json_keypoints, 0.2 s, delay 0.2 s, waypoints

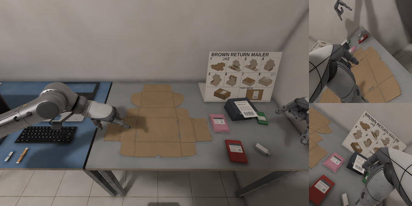R 404 -458 261, 0 0 -100, 100 0 0, 72, tips 9 -10 133, 17 110 135, 6 47 81, -11 44 72. L 454 168 163, 7 -18 -98, 1 98 -18, 74, tips 9 10 133, 17 -112 134, 6 -47 80, -11 -43 71. Base. Head 0 47. Camera 133 -1 659, 68 0 -73, 0 -100 0
{"right": {"points": [404.0, -458.1, 380.9, 357.4, -457.8, 261.1, 449.8, -457.7, 260.8], "thumb": [8.7, -10.1, 133.0], "index": [16.8, 110.1, 135.0], "middle": [6.2, 46.7, 80.7], "ring": [-10.7, 43.6, 71.7]}, "left": {"points": [445.5, 189.9, 281.1, 454.6, 214.1, 154.9, 454.0, 122.0, 171.9], "thumb": [8.7, 10.2, 133.0], "index": [16.8, -112.2, 134.2], "middle": [6.5, -47.1, 80.4], "ring": [-10.8, -43.0, 71.4]}, "base": [0.0, 0.0, 0.000], "head": [-0.001, 0.819]}

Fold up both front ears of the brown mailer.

{"right": {"points": [403.8, -458.0, 380.9, 357.3, -457.8, 261.0, 449.8, -457.7, 260.8], "thumb": [8.8, -9.9, 133.1], "index": [17.2, 112.3, 134.8], "middle": [6.4, 46.7, 81.5], "ring": [-10.6, 42.8, 71.4]}, "left": {"points": [436.5, 191.6, 278.9, 437.3, 216.9, 152.7, 437.0, 124.8, 168.8], "thumb": [8.8, 9.9, 133.1], "index": [17.1, -112.5, 134.8], "middle": [6.8, -46.6, 81.0], "ring": [-10.9, -43.0, 71.3]}, "base": [-0.1, 0.0, -0.001], "head": [-0.009, 0.819]}
